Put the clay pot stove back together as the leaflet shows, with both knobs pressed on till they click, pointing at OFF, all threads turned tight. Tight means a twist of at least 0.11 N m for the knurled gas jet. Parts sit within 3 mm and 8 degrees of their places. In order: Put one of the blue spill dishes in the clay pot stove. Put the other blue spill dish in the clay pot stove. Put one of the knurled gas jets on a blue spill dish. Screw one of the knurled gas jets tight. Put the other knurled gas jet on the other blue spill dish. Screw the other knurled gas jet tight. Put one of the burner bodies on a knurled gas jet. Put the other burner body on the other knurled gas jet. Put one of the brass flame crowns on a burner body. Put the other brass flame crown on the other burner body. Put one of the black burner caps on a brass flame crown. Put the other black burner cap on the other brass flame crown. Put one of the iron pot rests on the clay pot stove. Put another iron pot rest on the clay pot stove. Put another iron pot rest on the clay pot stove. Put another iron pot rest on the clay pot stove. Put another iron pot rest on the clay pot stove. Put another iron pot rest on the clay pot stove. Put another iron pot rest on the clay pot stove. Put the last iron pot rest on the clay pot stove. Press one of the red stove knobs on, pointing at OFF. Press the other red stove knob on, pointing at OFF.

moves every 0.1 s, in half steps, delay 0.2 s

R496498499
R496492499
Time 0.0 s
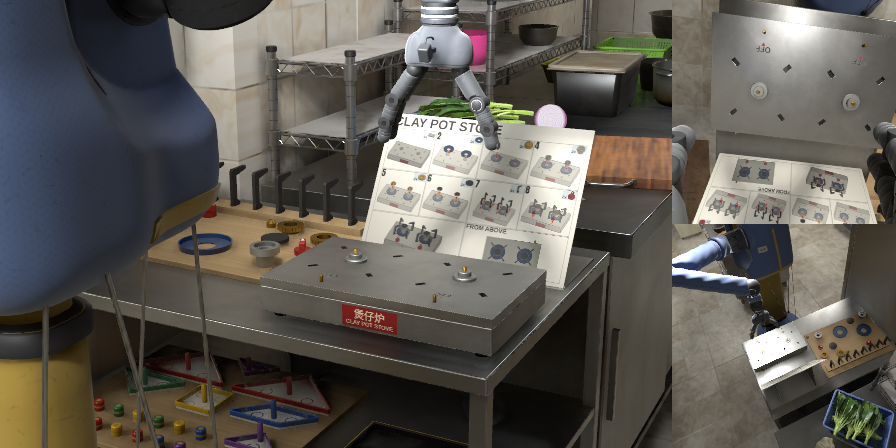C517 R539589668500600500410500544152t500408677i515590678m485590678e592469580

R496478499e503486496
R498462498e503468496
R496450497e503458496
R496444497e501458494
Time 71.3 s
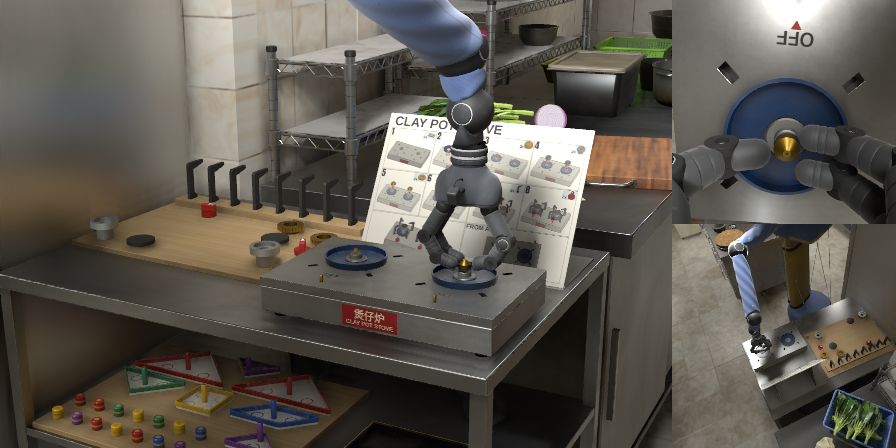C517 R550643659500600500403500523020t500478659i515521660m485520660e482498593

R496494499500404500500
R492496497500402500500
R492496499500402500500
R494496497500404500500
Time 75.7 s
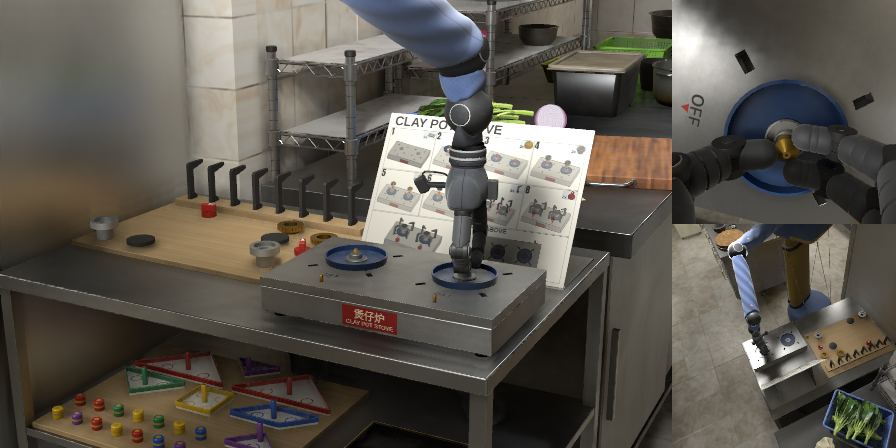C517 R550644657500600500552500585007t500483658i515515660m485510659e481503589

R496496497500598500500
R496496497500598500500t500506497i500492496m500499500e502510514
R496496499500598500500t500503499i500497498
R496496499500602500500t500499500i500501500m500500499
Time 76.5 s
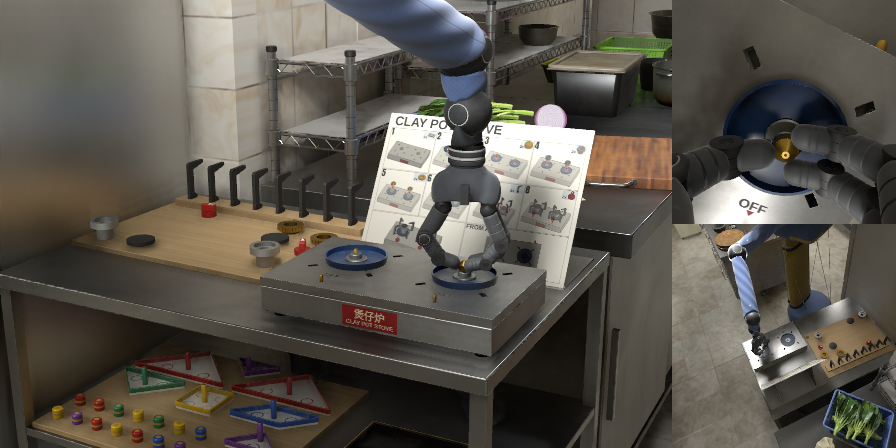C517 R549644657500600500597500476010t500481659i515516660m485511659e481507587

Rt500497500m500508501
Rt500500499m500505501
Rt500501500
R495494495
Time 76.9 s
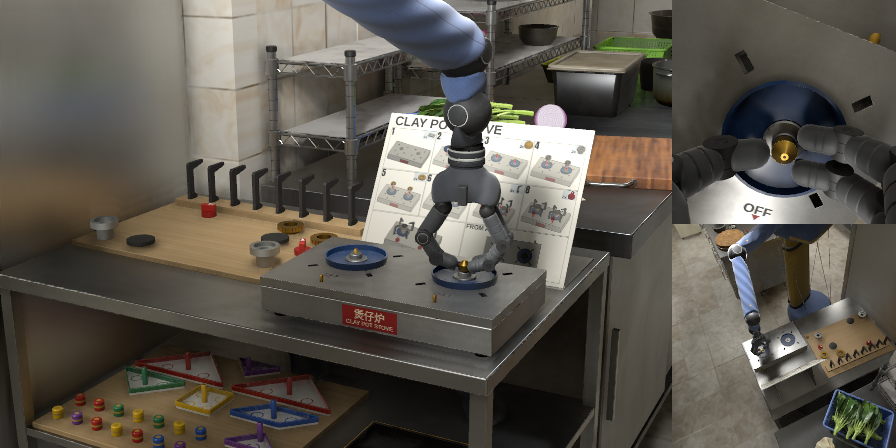C517 R549644658500600500597500476021t500477658i515520661m485520660e481507587

R495494495
hold
hold
R496496497500460500500e504488525
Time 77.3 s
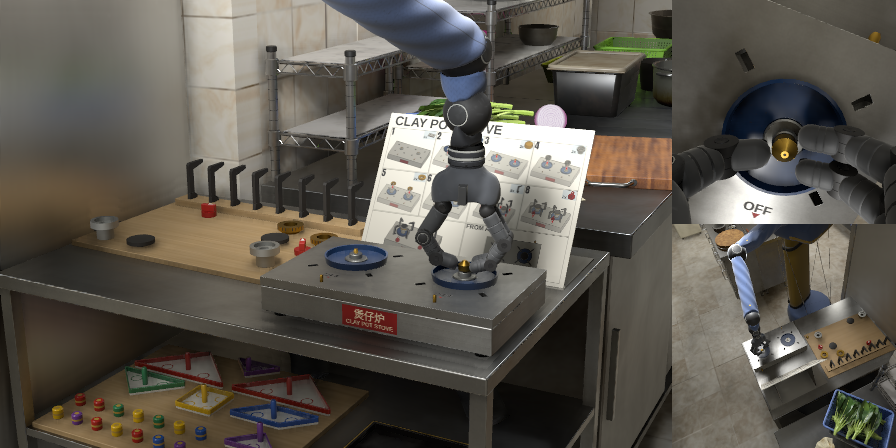C517 R549644657500600500597500476020t500478658i515520661m485521660e481507586

R496496497500418502500
R496496497500404500500e507484530
R496496497500402500500
R497496495500402500500
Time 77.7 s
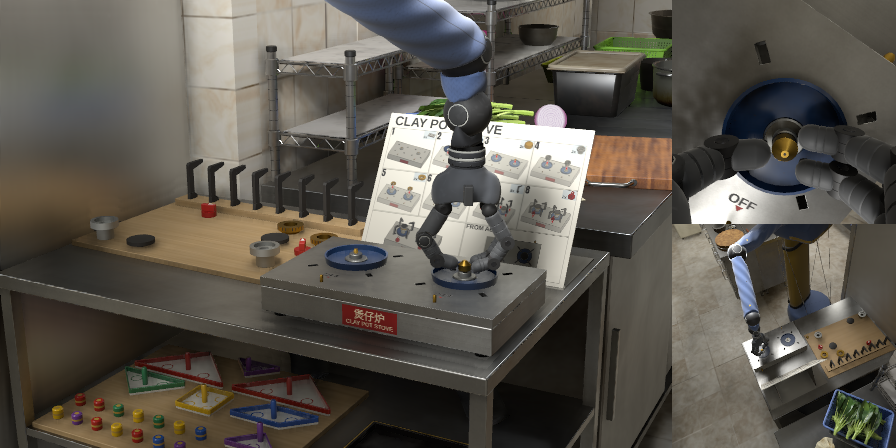C517 R549644657500600500597500523020t500478658i515520661m485521660e481505588

R498494498500402500500
R498496498500404500500
R498496498500402500500e504492527
R498496500502402500500
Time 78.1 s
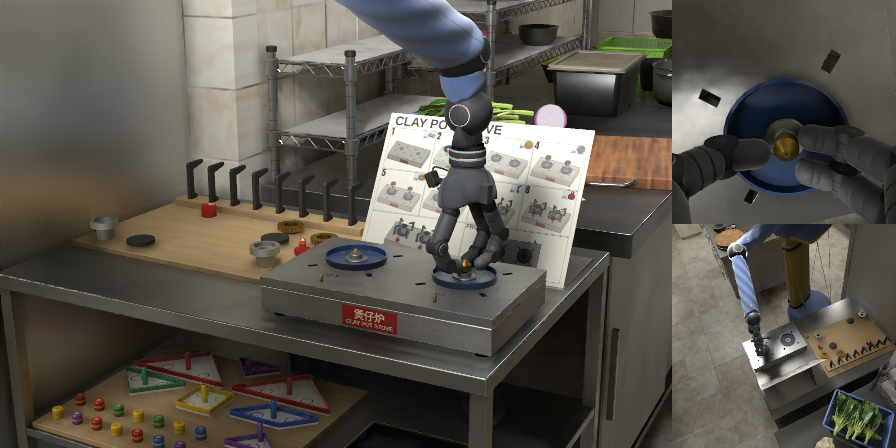C517 R550644657500600500556500583020t500478658i515520661m485521660e481502589

R500494500502402500500
R498496498500404500500
R496496501500404500500
R496496501500404500500e504496529
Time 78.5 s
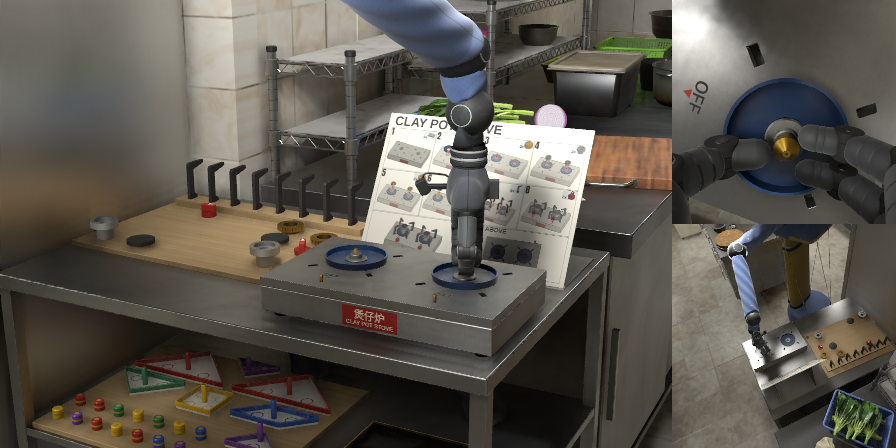C517 R550644657500600500495500600020t500478658i515520661m485521660e482500590

R498496502500402500500
R498494500500402500500
R496496499500404500500
R494496499500404500500
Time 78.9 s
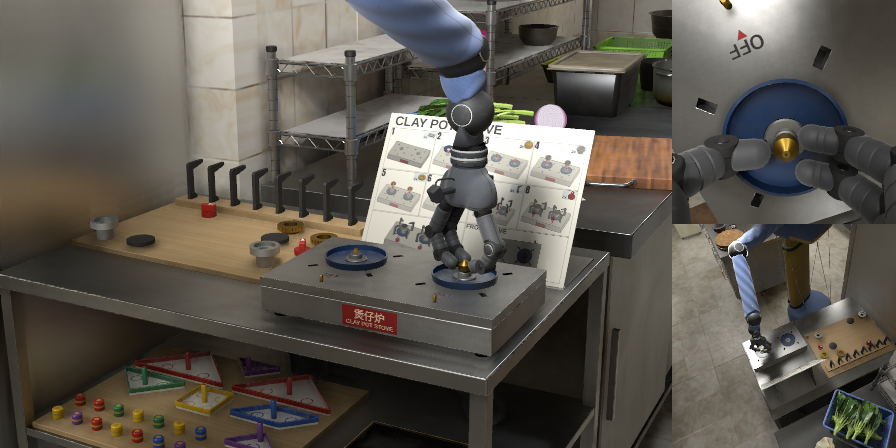C517 R550644658500600500429500570020t500478658i515520661m485521660e482499592

R494496499500402500500e499500520
R494496499502402500500
R496494499502404500500
R494496497500402500500
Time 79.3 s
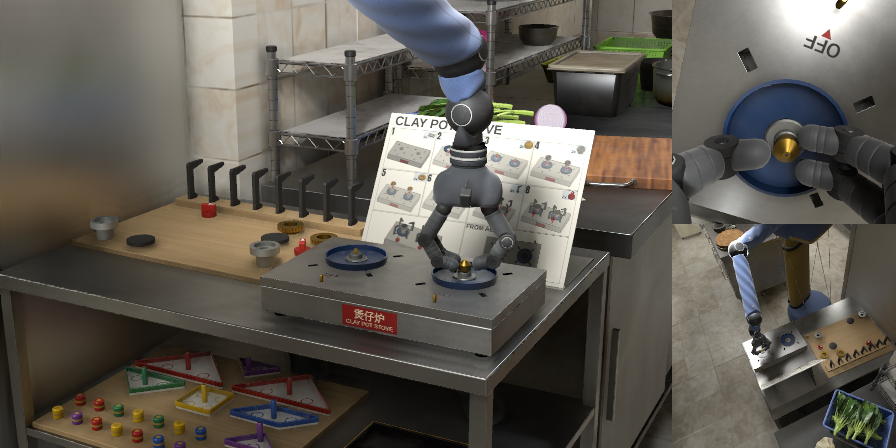C517 R550644658500600500400500505020t500478658i515520661m485521660e482499592

R494496499500402500500
R494496499500402500500
R494496499500404500500e499504518
R494496497502404500500
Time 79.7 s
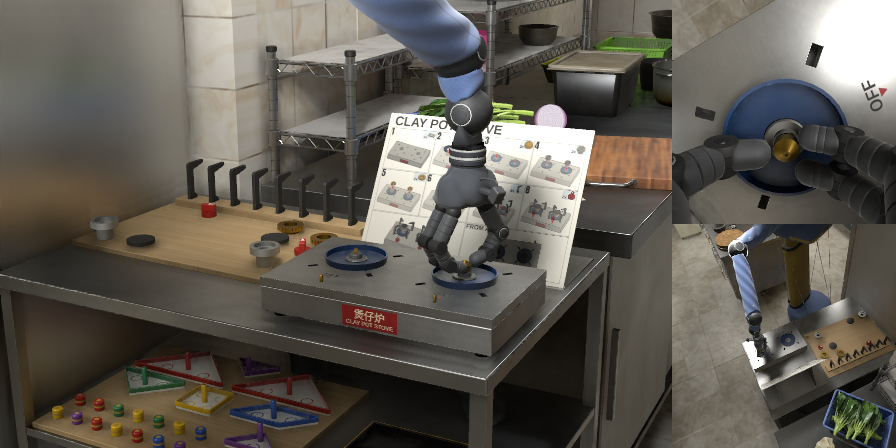C517 R550644658500600500429500429020t500478658i515520661m485521660e482497593

R494496497502404500500t500501500i500499499m500499500
R495496495500402500500t500505500i500494499m500495500
R496496497500402500500t500505500i500495500
R496496497500404500500i500495500m500495500
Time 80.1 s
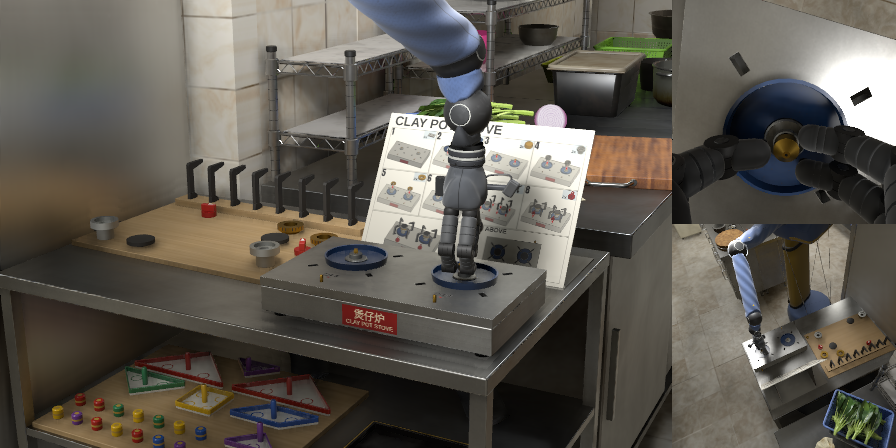C517 R549644658500600500485500401019t500478658i515520660m485520660e482497593

R495496495500404500500t500499500i500501500m500495500
R495496495502404500500t500498500i500501500m500495500
R497496495502436500500m500495500e502508514
R497496495500474500500m500495500
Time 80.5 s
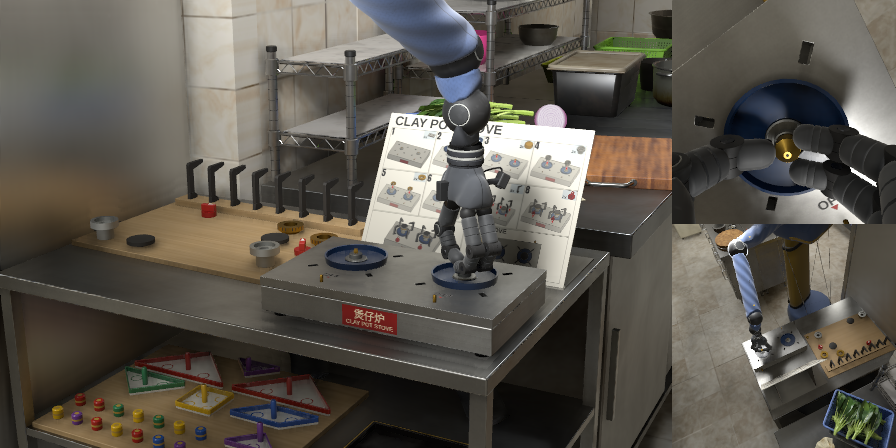C517 R549644658500600500556500417012t500481659i515517660m485514660e482496593

Rm500495500
Rt500503499i500498499m500499499
Rt500506498i500495498m500498498
Rt500506497
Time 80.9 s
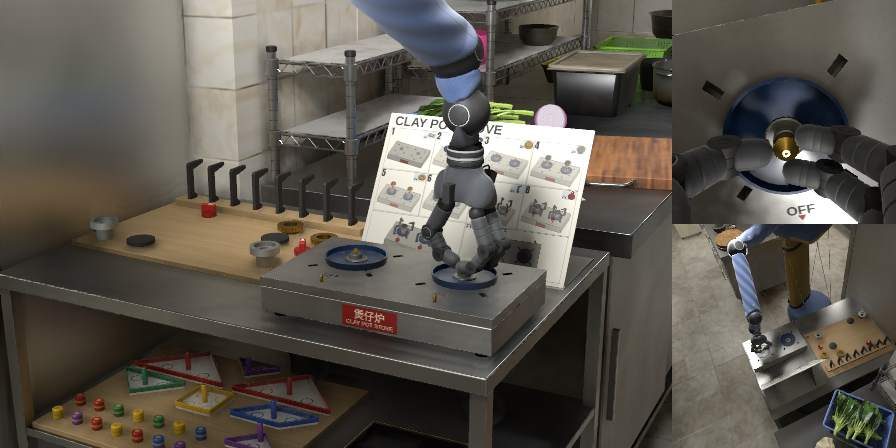C517 R549644657500600500571500430011t500480659i515518660m485509660e482496592

R498496500t500504498i500496498
R500496500i500496498
hold
Rt500504498i500496498m500498499
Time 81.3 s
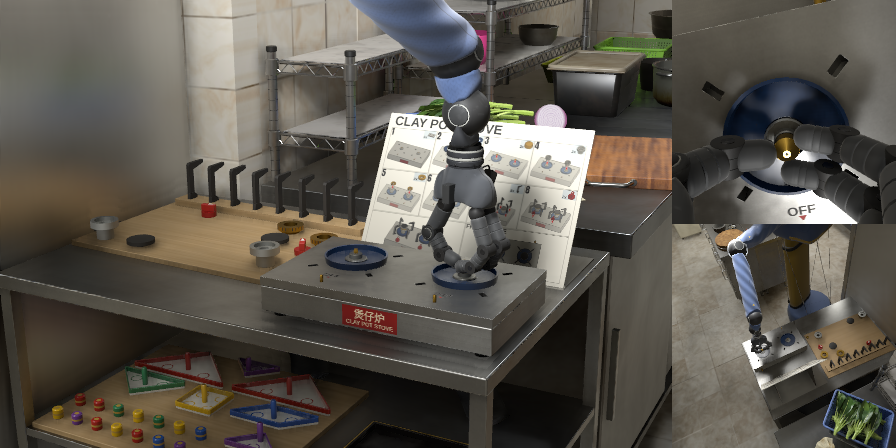C517 R549644658500600500571500430008t500482658i515516660m485509659e482496592

Rt500505497i500495497
Rt500506497m500497498
R498496500500516500500
R498496500500552500500t500507497i500493497m500496498
R500496502500582500500
R500496502500594500500m500496499
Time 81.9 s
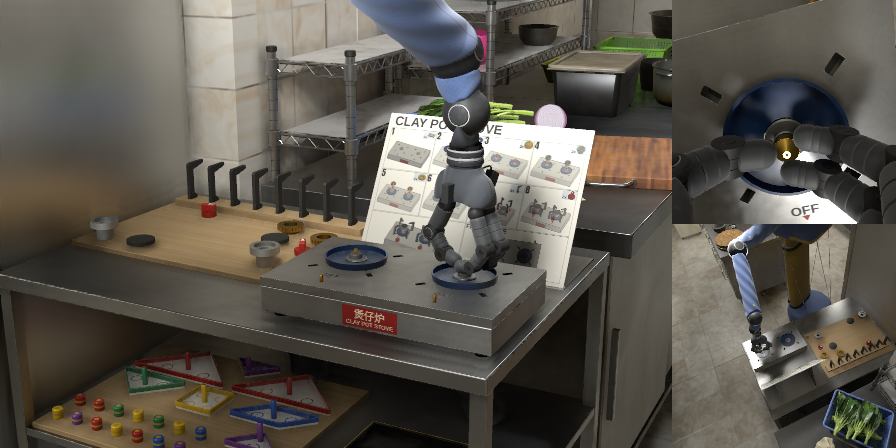C517 R549644658500600500558500419007t500483658i515516660m485508659e482496593

R500496502500596500500
R500496500500596500500
R500496500500596500500e499512518
R500496500500596500500
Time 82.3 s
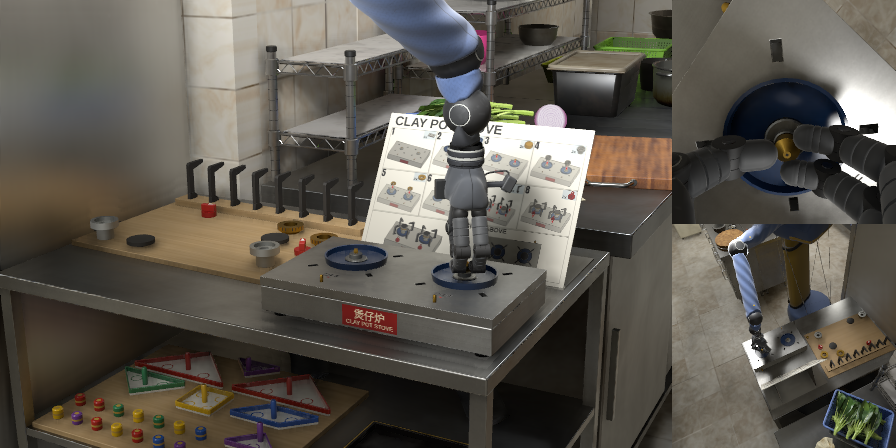C517 R549644658500600500483500401006t500483658i515516660m485508659e482496593

R500496500500600498500
R500496500500598498500
R500496498500596500500
R500496498500594500500
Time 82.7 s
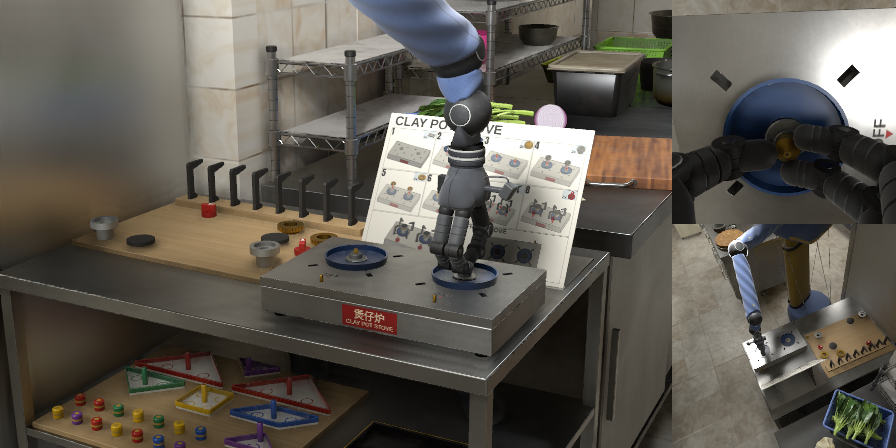C517 R550644659500600500422500437006t500483658i515517660m485508659e482498593

R500498498500594500500t500507497i500491496m500495498
R500496498500594500500e499510520
R498496498500594500500
R501498496500604500500
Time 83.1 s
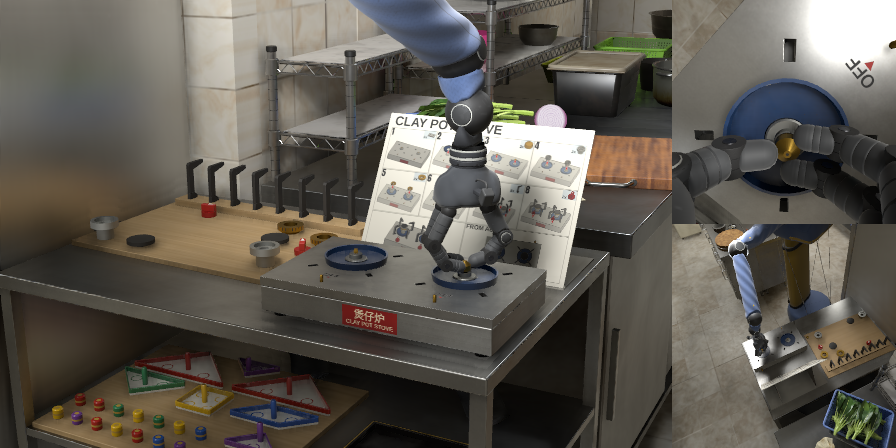C517 R550644658500600500400500491006t500483658i515517660m485508659e482498593

R499498496500600500500
R499498496498596500500
R499498496498594500500e499506520
R498498498500594498500
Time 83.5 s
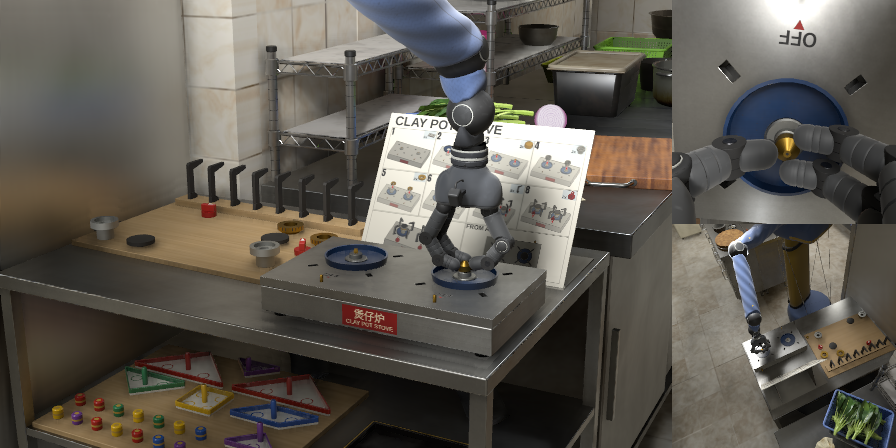C517 R550644658500600500427500568006t500483658i515517661m485507659e482499593

R496496497500596498500
R497498495500596500500
R496498497500596500500
R496498497500598500500m500497499e501510516
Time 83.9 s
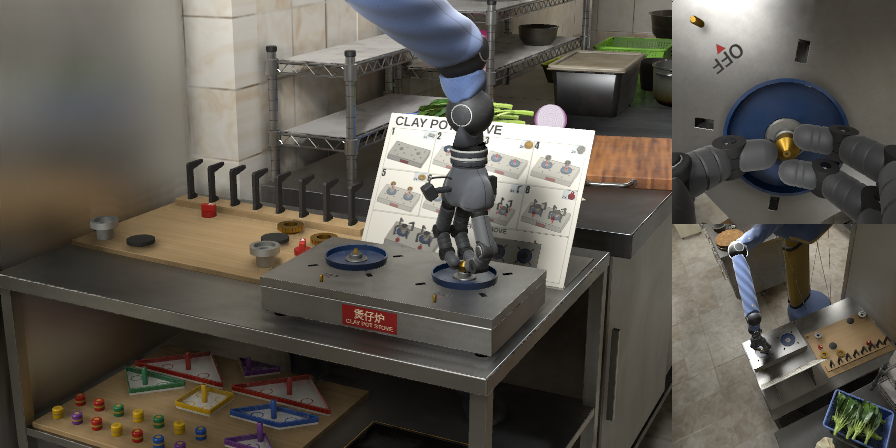C517 R550644657500600500481500598006t500483658i515516661m485507659e482500591

R496498497500600500500
R496498497500608500500
R496498499500606500500
R496498499500600500500
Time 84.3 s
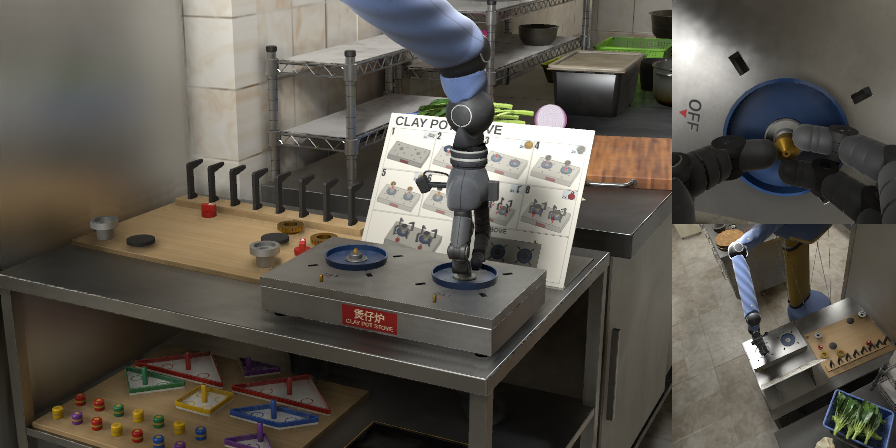C517 R550644657500600500552500586006t500483658i515516661m485507659e481502590

R496496499500598500500e502508514
R496496499498598500500t500507496i500493496m500498499
R496496501500600500500t500503499i500497499m500499500
R496498501500600498500t500499500i500501500m500501500e500506512
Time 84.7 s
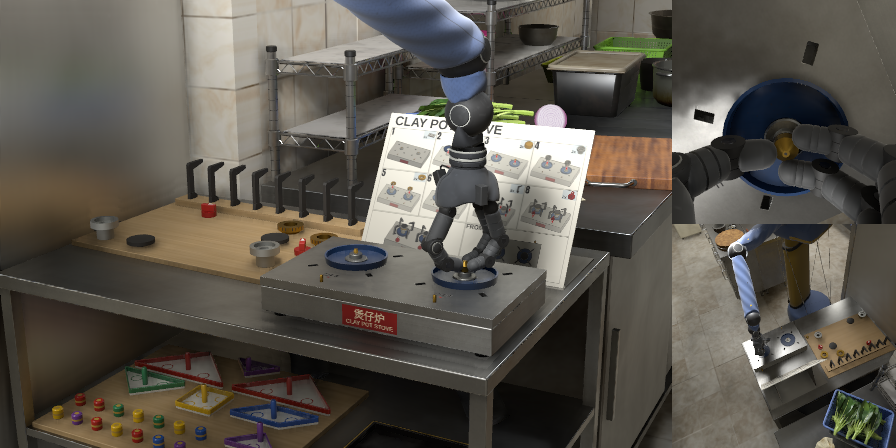C517 R549644657500600500598501518006t500482659i515515660m485507659e481504589

R496496501500574498500t500498500i500502500m500502500
R496496499500532500500t500497500i500504500m500504500
R496498499t500497500i500505500m500505500
R496496499500500500500t500495501m500513501
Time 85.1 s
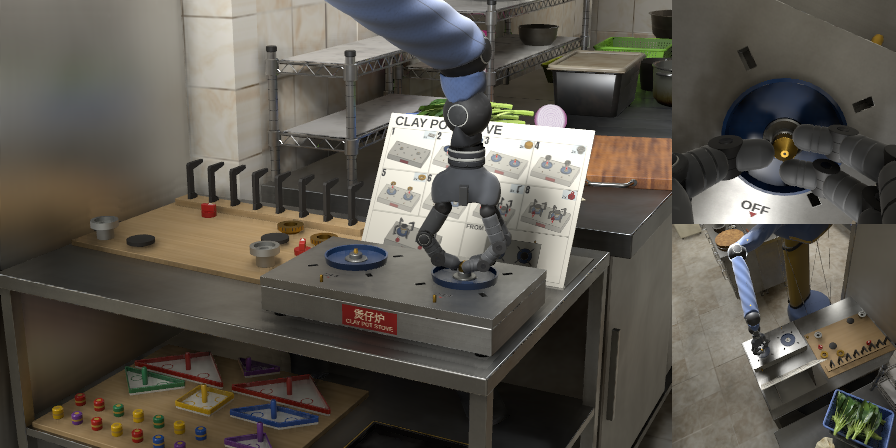C517 R549644657500600500597500476011t500479659i515518660m485509659e481506587

Ri500502500m500514501
Rt500499500
R494496497t500502499m500503500
R494496497500490500500
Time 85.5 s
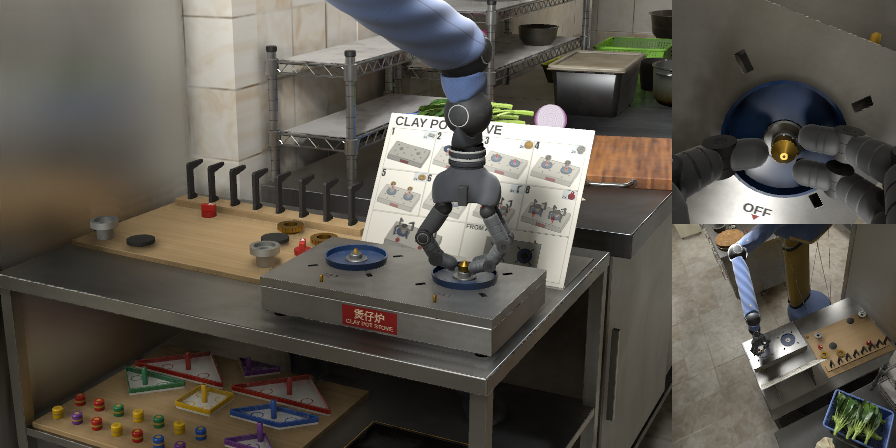C517 R549644657500600500597500476023t500476659i515521661m485522660e481506588

R496496497500454500500m500498500
R496496497500420500500
R496496497500406500500e502484525
R499496496500404500500
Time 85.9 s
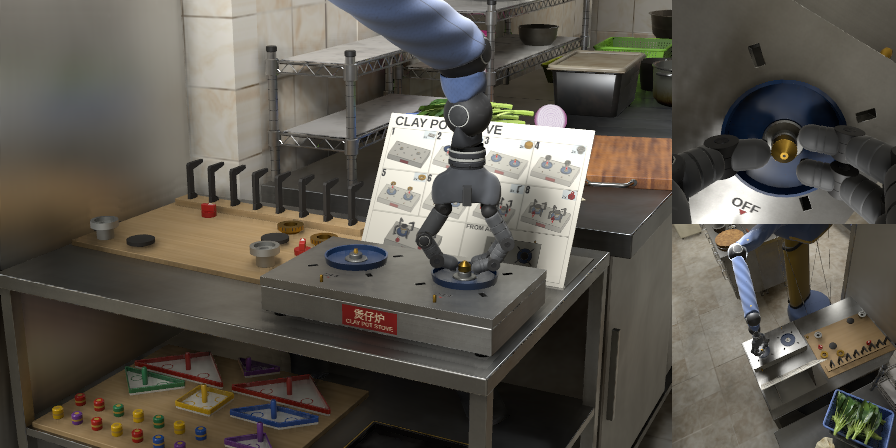C517 R550644657500600500600500508020t500478658i515521661m485521660e481504589

R499496496502402500500
R499496496500402502500e502490529
R498496498500402500500
R500494502502402500500
